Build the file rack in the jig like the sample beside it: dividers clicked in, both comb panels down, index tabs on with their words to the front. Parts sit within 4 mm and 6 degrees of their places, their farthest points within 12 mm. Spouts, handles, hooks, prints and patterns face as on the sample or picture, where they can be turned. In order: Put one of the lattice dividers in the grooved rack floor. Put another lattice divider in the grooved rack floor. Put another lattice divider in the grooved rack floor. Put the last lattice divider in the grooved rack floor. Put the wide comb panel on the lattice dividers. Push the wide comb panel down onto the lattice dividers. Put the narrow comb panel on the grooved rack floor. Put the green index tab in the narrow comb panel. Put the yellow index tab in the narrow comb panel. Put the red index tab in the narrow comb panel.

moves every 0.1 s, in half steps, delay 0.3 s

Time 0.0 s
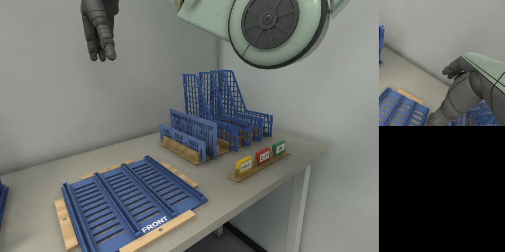C518 R450496380500600500443500582115t519487648i527625649m505626650r484626645e528491321

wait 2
Ri501500500m501500500r500488501
Ri502500500m502500500r500451492
Ri503500500m502500500r502430465
Rm502500500r503440438
Rr504471444
Rr501494469
hold
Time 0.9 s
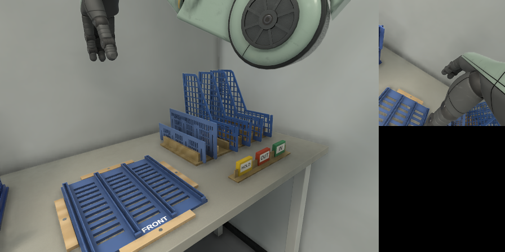C518 R450496380500600500443500582115t519487648i529625649m507626650r483577636e528491321

Ri500499500r500500498
R509504505501504502500t500504501i500494501m500496500
R521508514501510504500t500507501i500491501m500493500
R537516524501518507500t500510501i500489500m500490500
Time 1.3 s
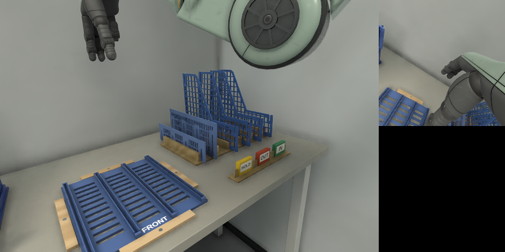C518 R450496380500600500443500582115t519487647i530625649m508626650r487548581e528491321

R552524532502526509500t500510500i500489500m500489500
R561528538503530510500t500510500i500490500m500489500
R567528541503532510500t500510500i500490500m500489500
R566526540503532510500t500511500i500489500m500489500
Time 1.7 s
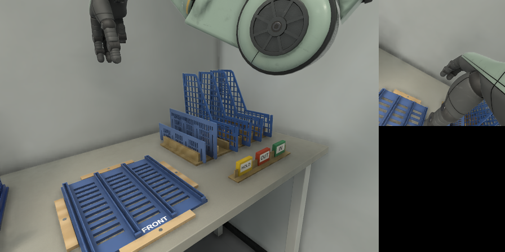C518 R453497382497600501448498585107t520492649i530617650m508621650r487548580e532494321

R564526541503534510500t500512500i500489500m500489500
R564526541503534510500t500511500i501489500m500489500
R563524539506532511500t500510500i500489500m500489500
R564524538506532511500t500510500i500489500m500489500
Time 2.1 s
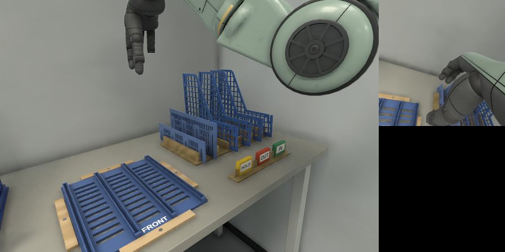C518 R468503392489599504473493596077t520507649i530602650m508605650r487548580e542500318

R564522538503532510500t500509500i500489500m500489500
R560520539503532510500t500509500i500489500m500489500
R557522539503534510500t500510500i500494500m500489500
R554522538503534510500t500510500i500496500m500495500
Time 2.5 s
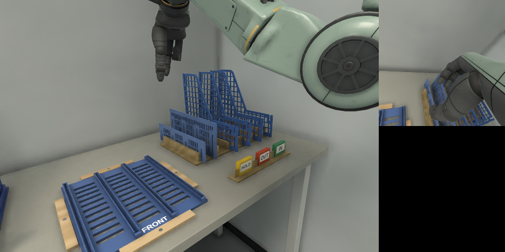C518 R480508400483598510495489599054t520518649i531589650m508593650r487548580e550504316

R554522538505534509500t500500499i500498500m500499500
R553520540506532511500t501509497i499493498m500495498r500500498
R548520541504532512500t500501500i500499500m500498500r500500499
R548524541503534510500t500502501
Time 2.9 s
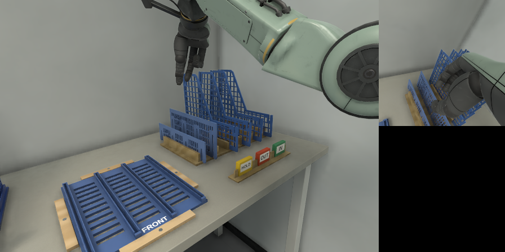C518 R493513409478596517522488597030t520530649i531578650m508579650r487548580e556506314

R544524542503534510500t499497502r500500501
R541524541503532510500t500509498i500496499m500495498r500500499
R540524543503532510500t500502500i500501500m501500500r500500501
R537524542503532510500i500501500m500501500
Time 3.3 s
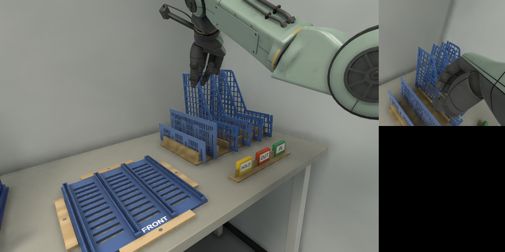C518 R505518419475593526546488588021t520535648i530574650m508576649r487548579e558506315

R533522540505530509500m500503501r500500501
R526520533503526507500
R518514522502518506500
R509506511503510503500
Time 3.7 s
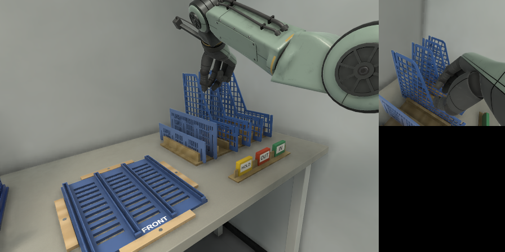C518 R515524430474590535570492571019t520538648i531575650m508575649r487548580e558505319

R505502503
hold
hold
hold
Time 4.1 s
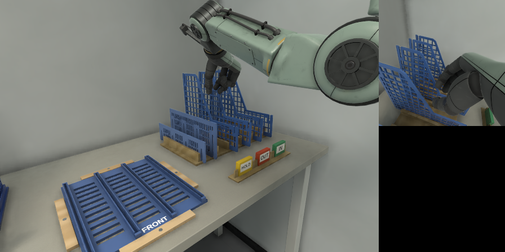C518 R519527436476588541580494560021t520536649i531576650m508576650r487548580e557504322

R500506500
R500520500e500518500
R500534500e498536501
R500542500e498544501
R500536500e498542501
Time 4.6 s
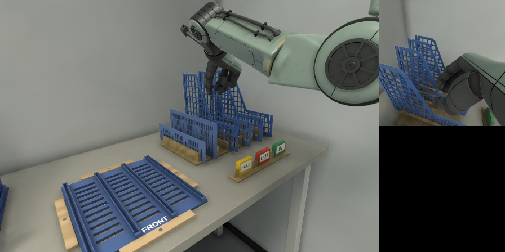C518 R520528436476588541580494560021t520536649i531576650m508576650r487548580e558504322

R500524500e498528501
hold
hold
hold
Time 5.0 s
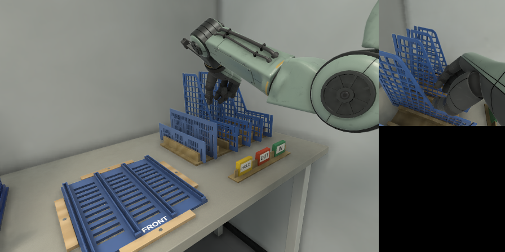C518 R520537436476588541580494560021t520536649i531576650m508576650r487548580e557512322

hold
R492516506
R487530516498500501500
R480542524
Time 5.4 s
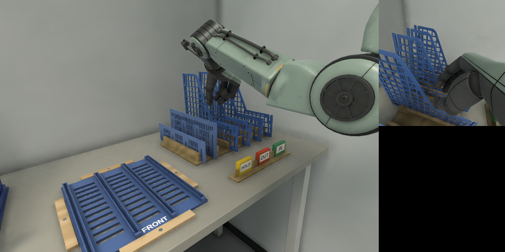C518 R520537436476588541580494560021t520536649i531576650m508576650r487548580e557514322

R477548529
R477546526
R482538522t500502500i500498500m500499500
R487528516t500506500i500495500m500495500
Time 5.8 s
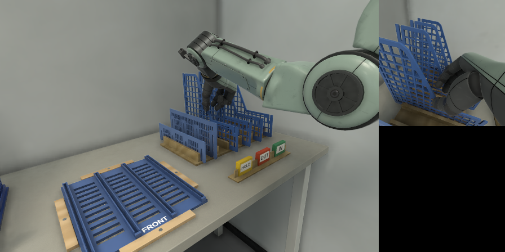C518 R516544440476588540580495560021t520536649i531576650m508576650r487548580e556512324

R492522512
R495512507t500505500i500495500m500495500
Rt500505500i500495500m500495500
Rt500504500i500495500m500495500
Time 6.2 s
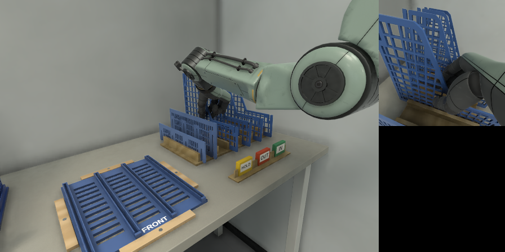C518 R513552444476588540580495560017t520538649i531574650m508575650r487548580e553510328

Rt500505500i500494500m500495500
Rt500505500i500494500m500495500
Rt499500500i500499500m500495500
Rt500504498i499498499m500499499
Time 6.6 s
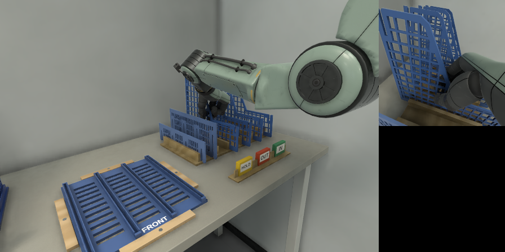C518 R512553445475588541580495560003t520545649i531567650m508568650r487548580e552509329

Rt500509497i499497498m500498498r500501497
Rt501513496i499495498m500498498r500500496
Rt501511496m500496498
R500498500i499494498r500500497
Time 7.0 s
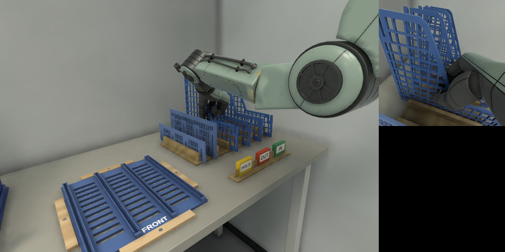C518 R512553445475588541580495560001t520545649i531565650m508565650r487548580e552509329

R500488500t501510497m499495498r500500497
R498476501r500500497
R498464501m499496498r500500497
R500456500r500501497
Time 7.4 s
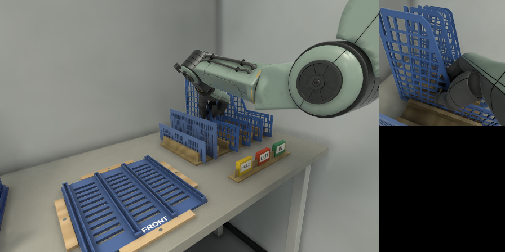C518 R512553445476588540580495560000t520547648i531565650m509565650r487549575e552509329

R500462500
R500474500r500501497
R500486500
hold
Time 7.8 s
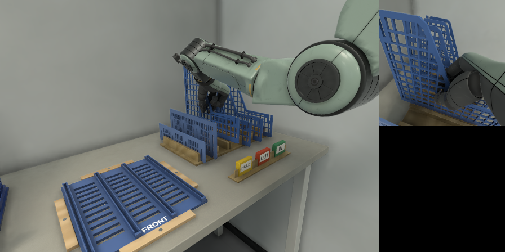C518 R512545445476588541580495560000t520547649i531565650m508565650r487549571e552509329

Rr500501498
hold
R500496500
R500480500
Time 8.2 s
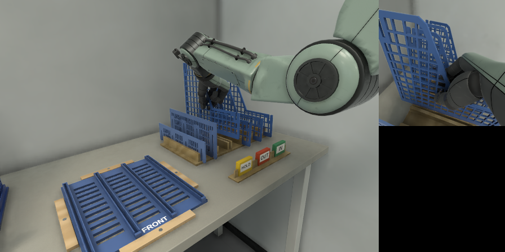C518 R512543445476588540580495560000t520547649i531565650m508565650r487550569e552509330

R500458500
R497432497
R494414492
R481412477
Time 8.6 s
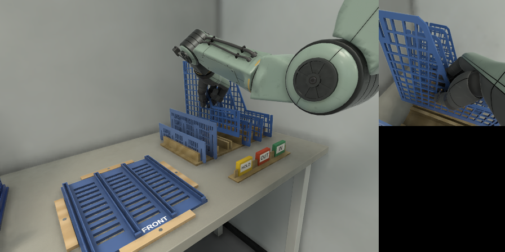C518 R512541445476588541580495560000t520547649i531565650m508565650r487551567e552509330

R465424457498502501500
R448450439
R438476427
R436492421
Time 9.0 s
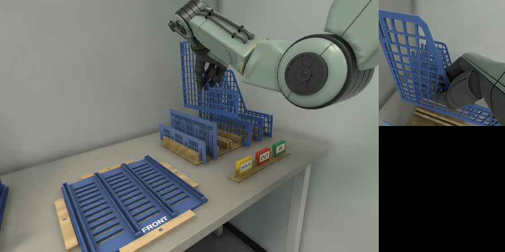C518 R509522441475588541580495560000t520547649i531565650m508565650r487551567e549507332

R434500419
R434506419500500500500
R433510421
R433516421
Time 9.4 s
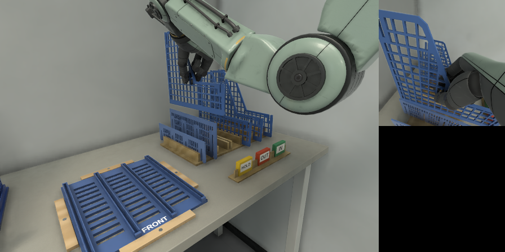C518 R496516425475588541581495559000t520547649i531565650m508565650r487551567e543507326

R434520419
R436524421
R437526422
R438526424
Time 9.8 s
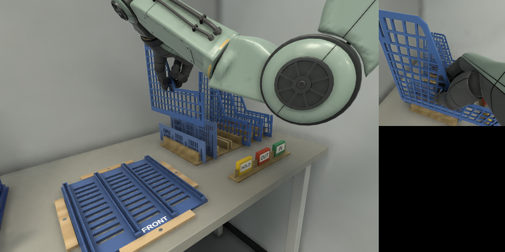C518 R481519407475588541581495559000t520547649i531565650m508565650r487551567e538508319

R437526425500500500500
R435526424
R437524422
R438524424498500501500
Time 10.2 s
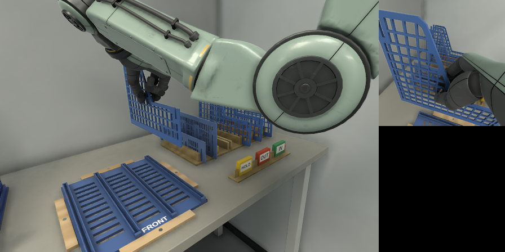C518 R467525390476588541581495559000t520547649i531565650m508565650r487551567e533507311

R438526424
R437524422
R435524424
R437526425
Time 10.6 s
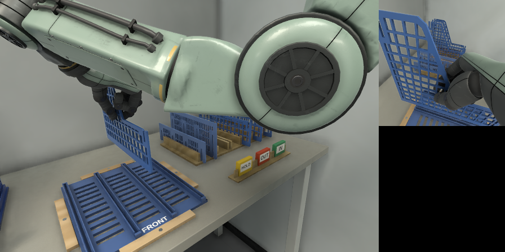C518 R453530373476588542581495558000t520547649i531565650m508565650r487551567e525505305

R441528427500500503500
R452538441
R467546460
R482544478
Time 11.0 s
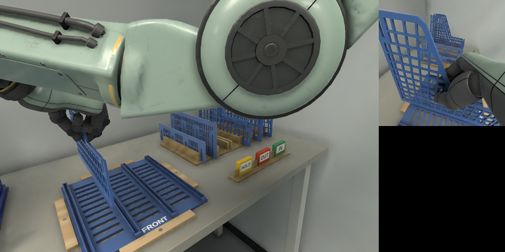C518 R440536358476588542581495558000t520547649i531565650m508565650r487551567e516499299

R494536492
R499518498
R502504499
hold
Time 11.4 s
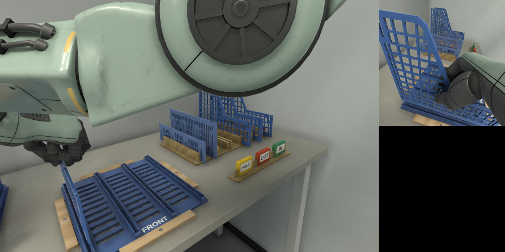C518 R432546348475587542581495558000t520547649i531565650m508565650r487551567e509493295

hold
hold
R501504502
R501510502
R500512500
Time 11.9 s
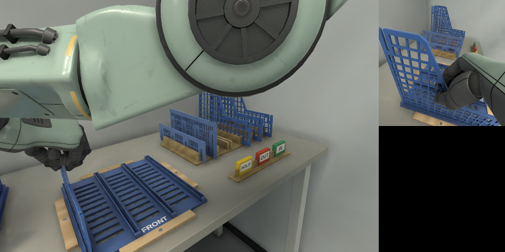C518 R432548348475587542581496558000t520547649i531565650m508565650r487551567e509493294

R498510501
R500512500
R500512500
R500510500
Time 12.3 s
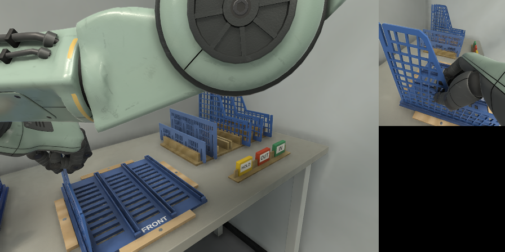C518 R432550348475587542581496558000t520547649i531565650m508565650r487551567e509493295

R500508500
R500508500
hold
R500500500
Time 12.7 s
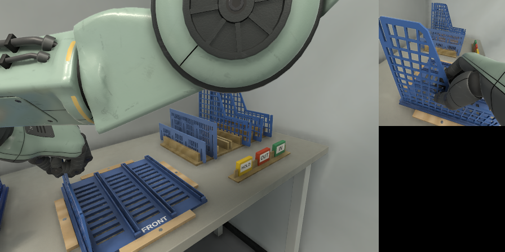C518 R432552348475587542581496558000t520547649i531565650m508565650r487551567e509493295

hold
hold
hold
hold
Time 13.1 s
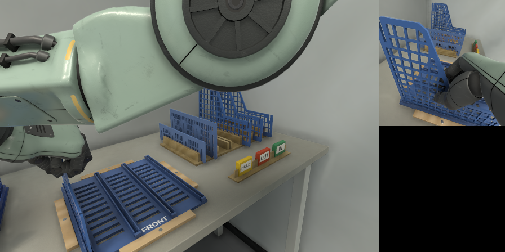C518 R432552348475587542581496558000t520547649i531565650m508566650r487551567e508492295

hold
R501500502t501508498i499495499m500497499r500501500
Rt500503499i500498499m500499499
Rt500500499i500501500m500501500r500499500
R500500500t500499500r500499500
Ri500501500m500501500
Rt500499500i500501500m500501500
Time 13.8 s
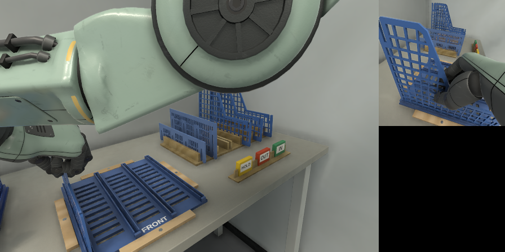C518 R432552348475587542581496558001t520546649i531565650m508566650r487552567e509493295

Rt500497500i500503500m500503500
Rt500493500i500507500m500507500r500499504
Rt500492500i500510500m500509500r500499506
Ri500507500r500500508
Rr500499507
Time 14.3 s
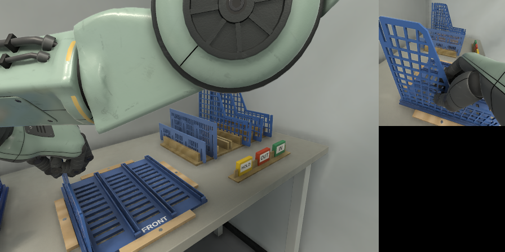C518 R432552348475587542581496558005t520544649i531567650m508568650r487550567e509493295

R502496499r500499506
R510484490503500500500
R518472478505500503500
R530458470508500507500r500500501
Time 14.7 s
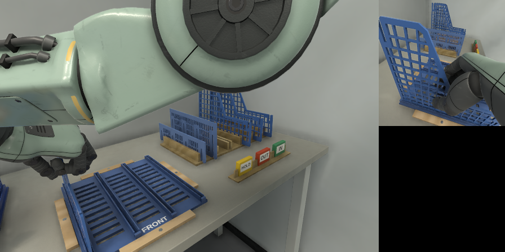C518 R432552348475587542581496558021t520536649i531576650m508577650r487549577e509493295

R539450468508500507500
R551454487507500505500
R564466525505500503500
R572480557
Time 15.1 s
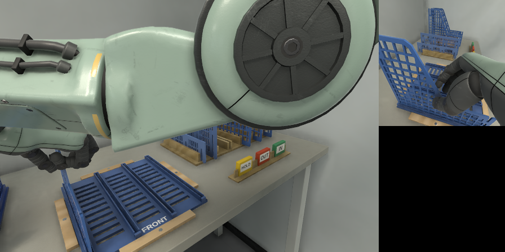C518 R436546344472585545581496558021t520536649i531576650m508577650r487548579e515498292

R570492574
R568498581500502497500
R567500579
R566500578500500497500
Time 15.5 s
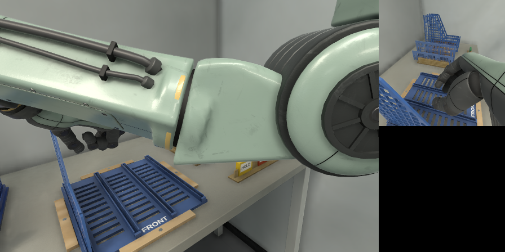C518 R451537350469583547581497559021t520536649i531576650m508577650r487548580e528508292

R567500579499500498500
R567498579499500498500
R567500579
R566500578500500497500
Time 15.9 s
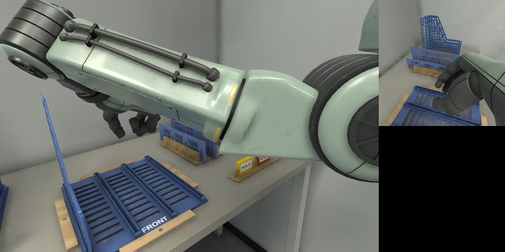C518 R466537367471584546581496559021t520536649i531576650m508577650r487548580e539513298

R567498577
R566498578499502498500
R567500579
R566500578500500497500
